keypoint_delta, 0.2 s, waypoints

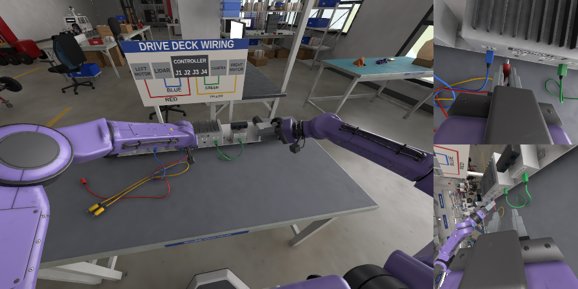R 191 387 470, -76 51 40, 58 81 9, 27. L -137 495 508, -8 84 54, 99 0 15, 14. Base. Camera 1378, 0 68 73, 100 0 0

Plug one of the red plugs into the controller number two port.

R500500500 L516509507487499500515499504 B500500500
